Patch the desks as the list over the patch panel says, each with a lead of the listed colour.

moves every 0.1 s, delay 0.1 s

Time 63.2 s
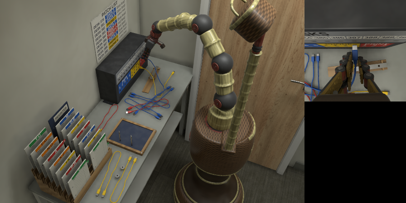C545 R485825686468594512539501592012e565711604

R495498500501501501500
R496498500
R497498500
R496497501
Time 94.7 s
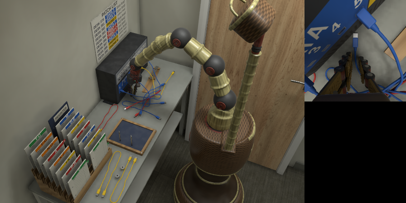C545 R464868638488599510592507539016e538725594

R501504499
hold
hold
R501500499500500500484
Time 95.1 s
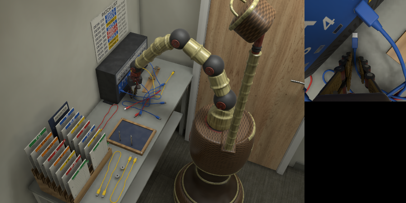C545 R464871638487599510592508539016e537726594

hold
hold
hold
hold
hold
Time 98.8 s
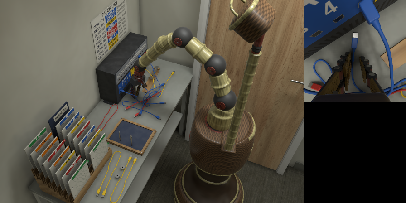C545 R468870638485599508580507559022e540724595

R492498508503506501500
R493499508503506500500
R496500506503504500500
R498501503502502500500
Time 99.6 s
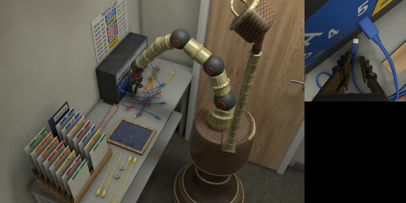C545 R464870642486598515586504551022e537727595

R496497506500513500500
R496498511
R498500509
R500500503
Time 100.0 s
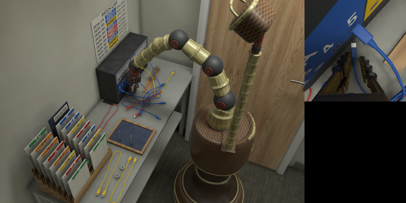C545 R462870645489598517594505535022e535728596

hold
hold
R500498498
R500496497501499500500
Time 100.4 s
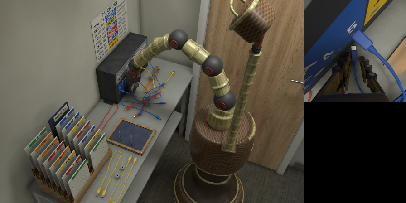C545 R462870646489598517594505535022e535729596

R500498497
R500500498
R501501499
hold
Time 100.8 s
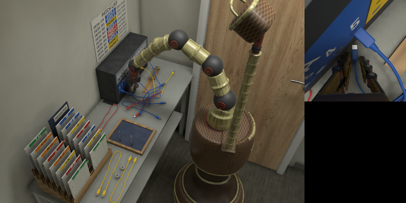C545 R462870645488598518593505536022e535728596

hold
R501500499500500500478
hold
hold
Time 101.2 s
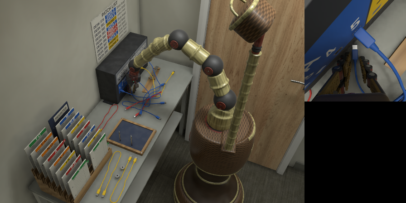C545 R462870645488598517593505536022e535728596

hold
hold
hold
hold
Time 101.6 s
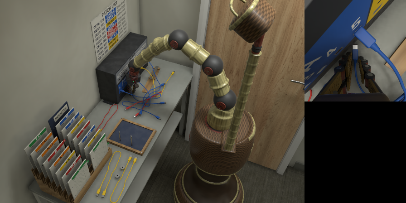C545 R461871645488598517593505536014e535728596

hold
hold
hold
hold
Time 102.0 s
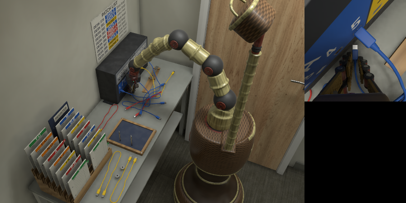C545 R462871645488598517593505536013e535728596

hold
R502492500
R502483500
R500468500
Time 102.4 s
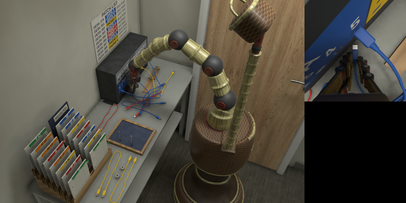C545 R462870645488598517593505536013e536728595

R501456499
R501447499
R502443500500499499500
R507444501500493499500
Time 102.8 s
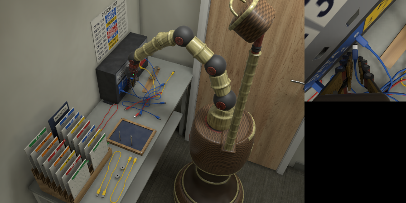C545 R462853645488598518593505536013e542719591

R513446502500485499500
R523449504500473499500
R529453507500464499500
R528464509500462499500
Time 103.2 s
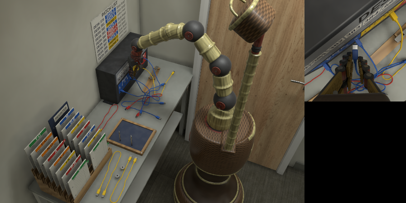C545 R467830646485598515582504557013e555709587

R520476511501465499500
R506493512501474499500
R493506512500485500500
R488512509500493500500
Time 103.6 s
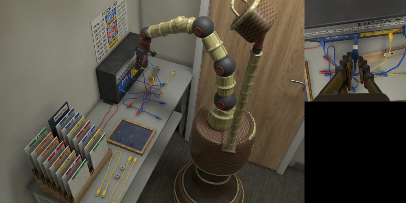C545 R475820651480598506545504589013e563705588

R490510505
R496503501
R501499499
hold
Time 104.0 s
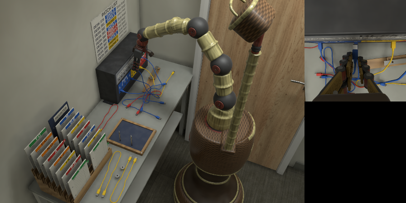C545 R471825654480598505539504592013e559708592

hold
hold
hold
hold
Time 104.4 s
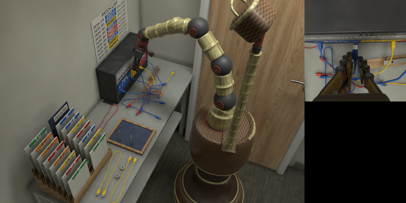C545 R471825654479598505540504592013e559708592

R497497500501499501500
R494497501501498501500
R494497501
R495498501
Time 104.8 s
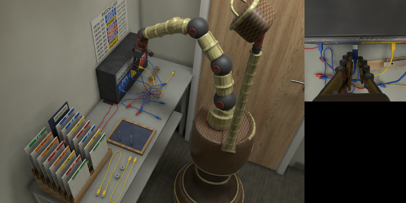C545 R470824654479598505538503592013e558709592

R496497502
R496497502
R495498502
R494498502
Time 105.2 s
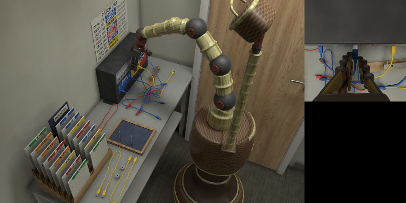C545 R467824655479598505538503592013e556710593

R493497502
R491496503
R490496504
R490497504
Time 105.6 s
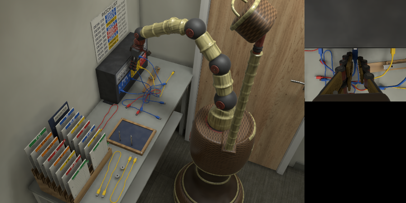C545 R466824656480598505538503592013e554711594

R492497503
hold
R495498502
R497498501
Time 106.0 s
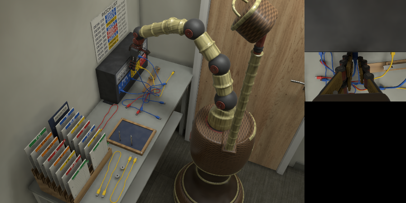C545 R465824656481598504538504592012e553712595

R499498500
R499498500
R499498500
hold
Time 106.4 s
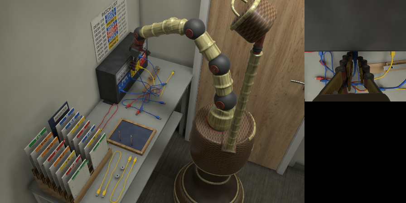C545 R465824656480598505538503592012e554711594

hold
R499499500501500502511
hold
hold
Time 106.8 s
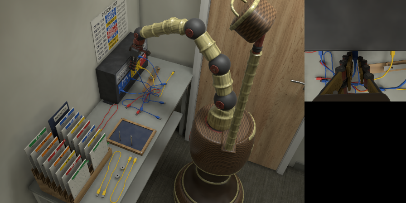C545 R465824656479598505538503592012e554711594

hold
hold
hold
R504493497
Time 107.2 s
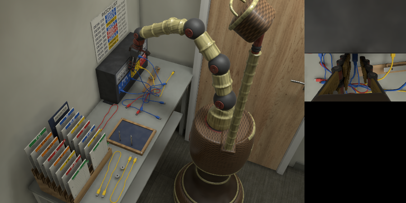C545 R464825657478597506538503592024e555711594

R505488497
R509481494500498500500
R514475489500494500500
R517474482500487500500
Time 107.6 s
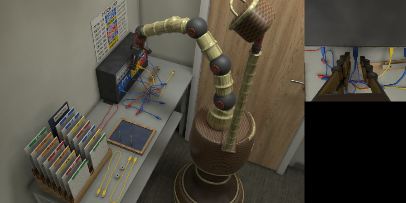C545 R467819655478597505536503593024e557709592

R518478475501477500500
R515487469501467500500
R511495465501459499500
R508499464500455500500
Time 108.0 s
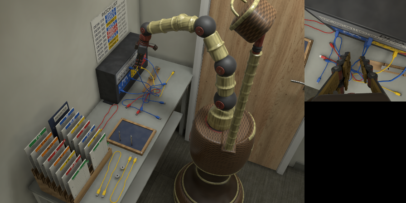C545 R474812646476597499505502600024e566703586

R508500463500454500500
R509499463500454500500
R509499462500454500500
R508502463500456501500
